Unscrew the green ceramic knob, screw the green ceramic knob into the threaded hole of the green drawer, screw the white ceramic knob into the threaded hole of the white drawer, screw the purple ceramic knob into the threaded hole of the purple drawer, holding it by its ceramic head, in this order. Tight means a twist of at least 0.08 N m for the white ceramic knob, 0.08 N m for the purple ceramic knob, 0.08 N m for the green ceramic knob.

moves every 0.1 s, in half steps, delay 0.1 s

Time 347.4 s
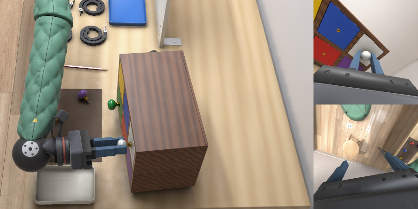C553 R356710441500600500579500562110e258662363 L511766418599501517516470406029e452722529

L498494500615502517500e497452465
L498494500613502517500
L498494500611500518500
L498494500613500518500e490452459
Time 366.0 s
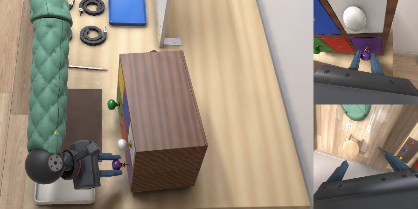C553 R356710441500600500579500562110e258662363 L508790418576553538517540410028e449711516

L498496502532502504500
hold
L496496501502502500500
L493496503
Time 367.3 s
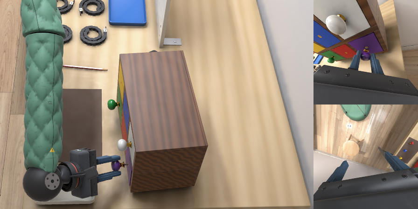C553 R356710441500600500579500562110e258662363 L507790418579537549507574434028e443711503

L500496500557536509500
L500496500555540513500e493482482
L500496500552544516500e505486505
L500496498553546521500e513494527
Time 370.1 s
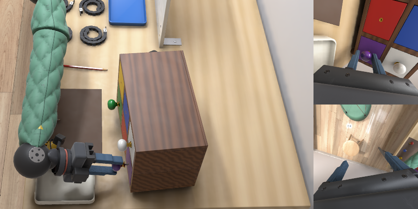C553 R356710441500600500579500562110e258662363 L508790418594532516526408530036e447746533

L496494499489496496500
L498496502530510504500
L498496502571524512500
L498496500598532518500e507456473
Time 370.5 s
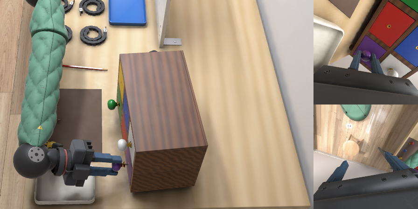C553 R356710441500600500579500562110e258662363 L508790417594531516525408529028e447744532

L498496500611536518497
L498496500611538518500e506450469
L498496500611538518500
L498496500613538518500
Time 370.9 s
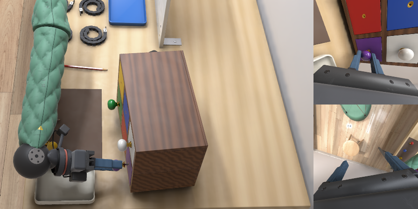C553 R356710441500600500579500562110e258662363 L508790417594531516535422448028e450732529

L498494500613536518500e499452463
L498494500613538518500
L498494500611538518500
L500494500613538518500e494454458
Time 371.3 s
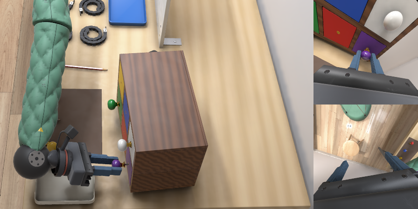C553 R356710441500600500579500562110e258662363 L508790418594531516520492402029e451721525

L500494500613538518500
L500494498612538520500
L498494498612538520500
L498494498612538520500e486454456
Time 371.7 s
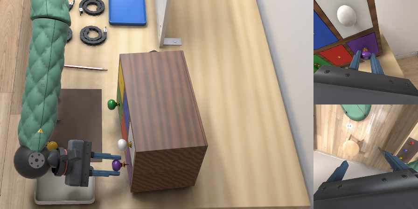C553 R356710441500600500579500562110e258662363 L508790418594531517491568427028e450709519

L498494498612538520500
L498494498610538520500
L498494498612538520500
Re506510499 L498494500605536517500e478468449
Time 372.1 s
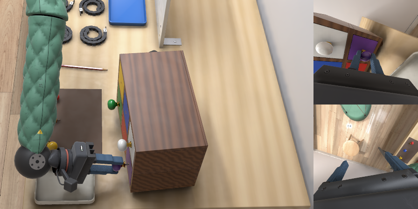C553 R356710441500600500579500562110e258662363 L508790418594531516468594505028e448698512

L496494499565524511500
L496494499524508505500
hold
hold
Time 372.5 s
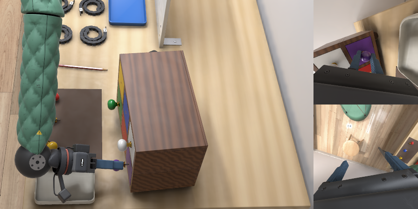C553 R356710441500600500579500562110e258662363 L508790418593531516465581546028e447694509

hold
hold
L496494497
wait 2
L496494497453486491508
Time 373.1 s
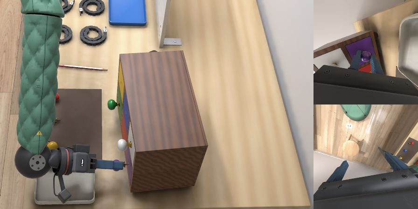C553 R356710441500600500579500562110e258662363 L508790418593531516465582546028e447694509

L495494497407470484500
L496494499388464480500
L496494499388464480500e505562515
L497498504388462480500
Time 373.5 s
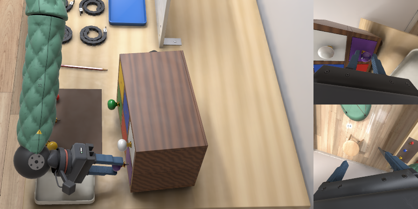C553 R356710441500600500579500562110e258662363 L508790417594531516474592471036e449703516

L498496502387462482500
L500498502387464482500
L498498502388464480500e496562507
L498498502390464480500
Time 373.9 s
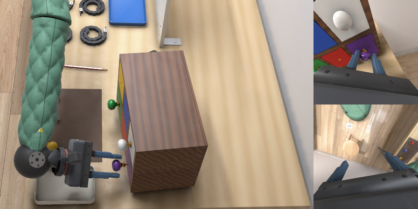C553 R356710441500600500579500562110e258662363 L508790417594532516502541409036e451715522

L496496501386462479500
L496498501390462480500
L498496502388462480500e490564500
L498496502390464480500
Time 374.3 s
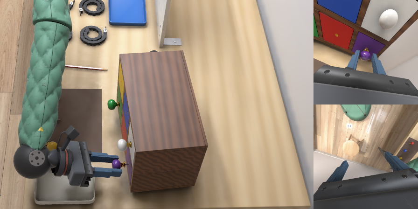C553 R356710441500600500579500562110e258662363 L508790417594531516529460413036e450726527

L496496501388464480500
L496496499388464480500e484560499
L496496499388462480500
L496496499388462480500
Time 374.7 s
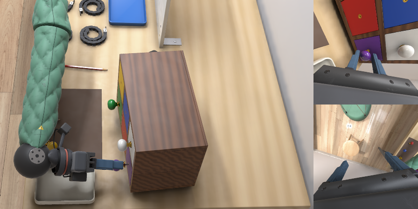C553 R356710441500600500579500562110e258662363 L508790417594531516534408481036e449738531

L496498501394466481500e480558496
L498496502415472485500
L498496502445482489489
L496496501488496498500
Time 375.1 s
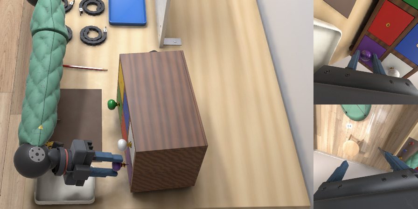C553 R356710441500600500579500562110e258662363 L508790417594531516521413544036e446747533

L498496500532510504500
L498494500571524512500e505468475
L498494500599534516500
L498494500611538518500
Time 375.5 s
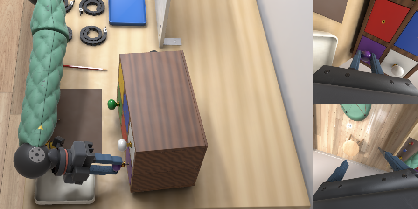C553 R356710441500600500579500562110e258662363 L508790418594531516532405500028e448740532

L498494500613538518500e507450467
L498494500613538518500
L498494500615538519500
L498494500613538518500e500452461
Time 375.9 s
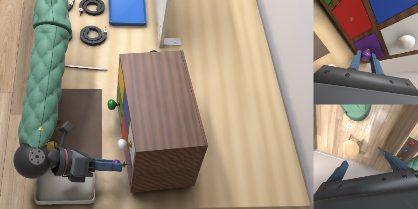C553 R356710441500600500579500562110e258662363 L508790418593532516532444424029e450729528

L498494500613538518500
L500494500613540518500
L500492498611540518500e495454462
L500492498613540518500e493452454
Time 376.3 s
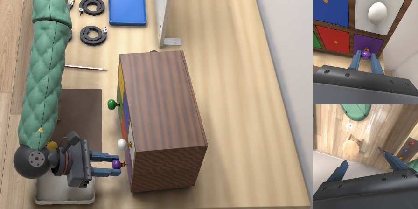C553 R356710441500600500579500562110e258662363 L508790418594531516509523403029e451717524

L498494498613538518500e489454451
L498494498613538518500
L498494498612538520500
L496494497610538520500
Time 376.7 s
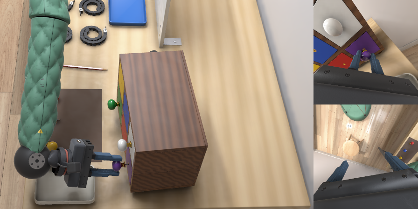C553 R356710441500600500579500562110e258662363 L508790418594531516480586453028e450706517

L496494499612538520500e484460450
L496494499613538518500
L496494499597532515510
L496494499522508504508
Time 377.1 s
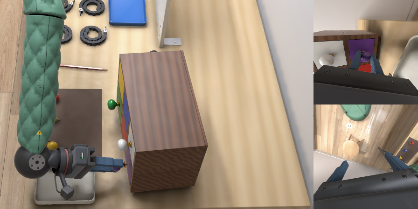C553 R356710441500600500579500562110e258663363 L508790418594531516466591525028e448698512

L498494500439480490500
Re503512495 L499498504396466481500e507558516
L498496502388464480500
L498496502390464480500
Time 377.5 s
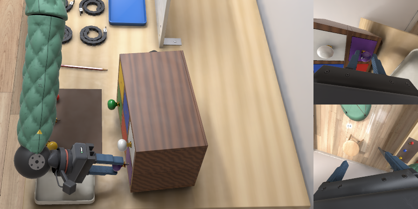C553 R356710441500600500579500562110e258662363 L508790417594531516474592471036e449703516

L496498501386462479500
L498496500390464480500e498562508
L496496499388464480500
L498496502388464480500
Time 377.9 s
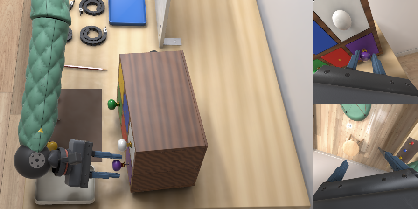C553 R356710441500600500579500562110e258663363 L508790417594531516502541409036e451714522

L497498504388462480500
L498496502386462479500e491562504
L496496499388464480500
L496496499390464480500
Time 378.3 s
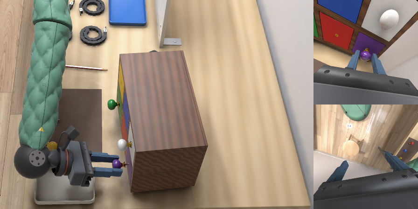C553 R356710441500600500579500562110e258663363 L508790417594531516529458414036e450726527

L496498501392464480500e487558504
L498496502390464480500
L496496499388464480500
L496496499388464480500
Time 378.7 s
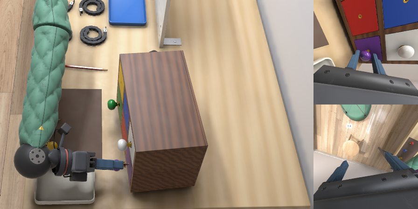C553 R356710441500600500579500562110e258663363 L508790417594531516534408480036e449738531

L496496499392464480500e478558496
L498496502413472485500
L498496502445482489489
L496496501490498498500
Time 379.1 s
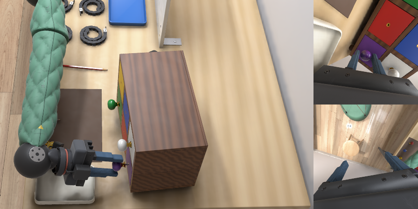C553 R356710441500600500579500562110e258663363 L508790418594531516521413544036e446747533

L496494499530510504500
L498494500571522512500e505466475
L498496500599532516500
L498496500611538518500
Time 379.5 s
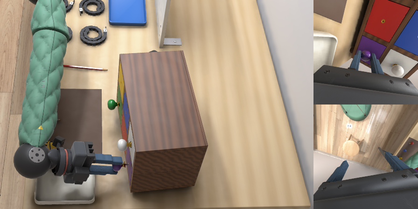C553 R356710441500600500579500562110e258663363 L508790417594531516531405500028e448740531

L498494500613538518500e506450469
L498494500611536518500
L498494500611536518500
L498494500613538518500e500454461
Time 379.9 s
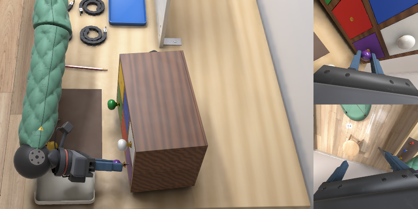C553 R356710441500600500579500562110e258663363 L508790417594531516533437430029e450732529

L498494500609538518500
L500492500613538518500
L500492500613538518500e495454456
L498494498611538518500e492454458
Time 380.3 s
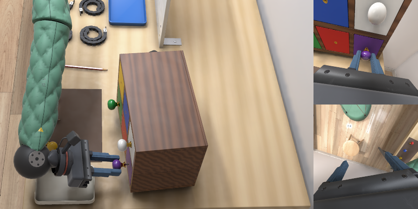C553 R356710441500600500579500562110e258663363 L508790418594531517509524403029e451717523

L498494498610538520500
L498494498614538521500
L498494498614538521500e485454452
L498494498611538518500
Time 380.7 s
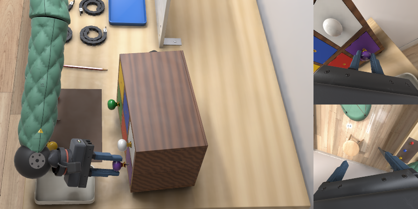C553 R356710441500600500579500562110e258663363 L508790418594531517480586453028e450706517

L498494498611538518500
L496494497610538520500
L496494499606536519500
L496494499567522511500e482482460
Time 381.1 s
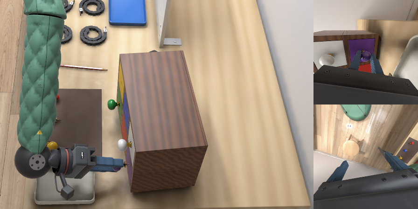C553 R356710441500600500579500562110e258663363 L508790418594531516465587535028e447696511

L498494500524508503500
hold
L498494500
L498494500492498498508
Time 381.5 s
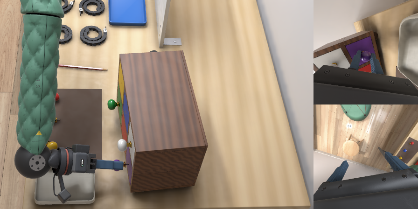C553 R356710441500600500579500562110e258663363 L508790418594531516465582546028e446694509

L498494500453486491500
L496494499412472482500
L496496501392464480500
L498498502387464482500
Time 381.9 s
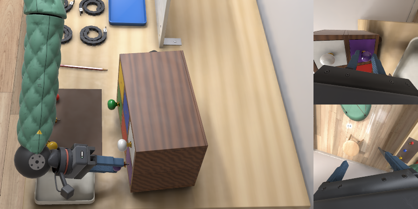C553 R356710441500600500579500562110e258663363 L508790417594531516470595492036e449701514

L500498502388464480500e503560515
L498496500388462480500
L496496499388462480500
L498496502388462480500
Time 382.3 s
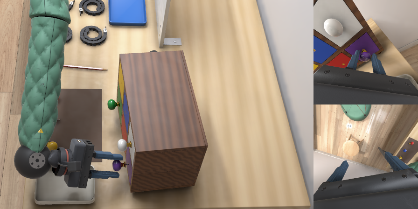C553 R356710441500600500579500562110e258663363 L508790417594531516495558419036e451712521

L498496502388464480500e496562509
L498496502388464480500
L496496501388464480500
L498498502388462480500e489562504
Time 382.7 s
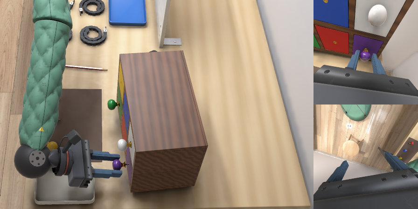C553 R356710441500600500579500562110e258663363 L508790417594531516523479405036e451723526

L498496500390464480500
L496496499390464480500
L496496501390464480500
L496496501388462480500e482560498
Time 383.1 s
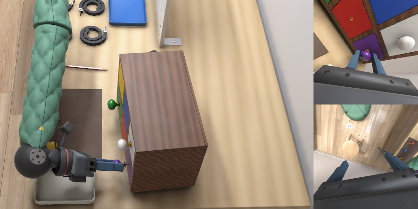C553 R356710441500600500579500562110e258663363 L508790417594531516535415460036e449735530

L496496499388462480500
L496496499394466481500
L498498502415472485500e482546496
L498496502447482489489
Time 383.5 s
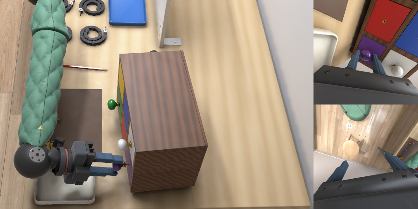C553 R356710441500600500579500562110e258663363 L508790418594532516524410537036e447745533

L496494499489496496500
L496496499530512504500
L498496500571524512500
L498496502598532518500e507456473
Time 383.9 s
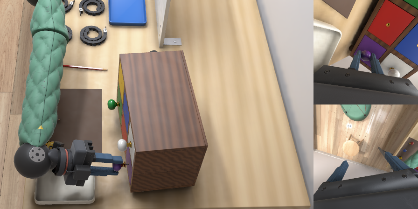C553 R356710441500600500579500562110e258663363 L508790417594531516528406520028e447743532

L498496502611536518500
L498494500613538518500
L498494500611536518500e503452464
L498494500613538518500
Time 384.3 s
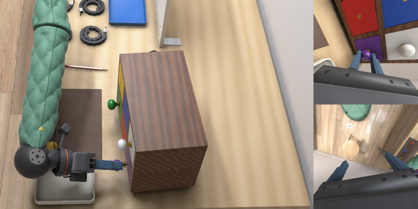C553 R356710441500600500579500562110e258663363 L508790417594531516534429439028e450731529

L498492500611538518500
L498492500613538518500e499450465
L498492500613538518500e496450456
L498492498611538518500e494456460
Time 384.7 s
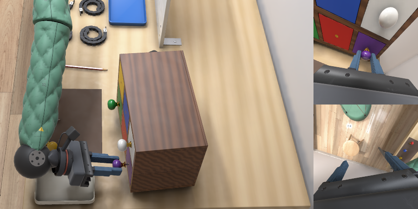C553 R356710441500600500579500562110e258663363 L508790418594531516516503401029e451720525

L500492498611538518500e492456460
L498494498613538518500
L498494498613538518500
L498494498612538520500
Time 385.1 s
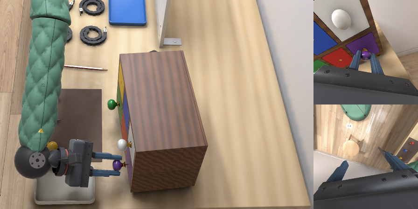C553 R356710441500600500579500562110e258663363 L508790418594530517487575435028e450709519

Re504508499 L496494497612538520500e485458452
L496494497608538520500
L496494497610538520500
L496494499597532515508
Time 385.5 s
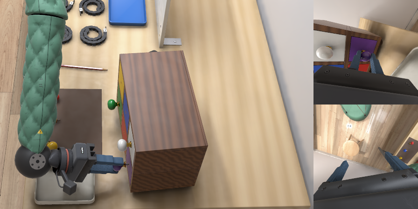C553 R356710441500600500579500562110e258663363 L508790418594532516466593516028e448698512

L496494499520508502500
L496494499439480488500e502536500
L498494502396466481500
L498496502389464482500
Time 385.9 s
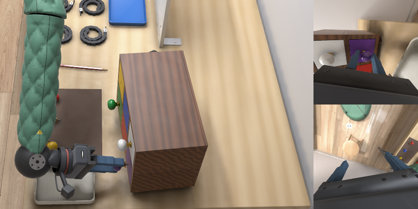C553 R356710441500600500579500562110e258663363 L508790417594531516470595492036e449700514

L498496502387462482500
L496498499388462480500e500564512
L498498502388462480500
L498496502390464480500
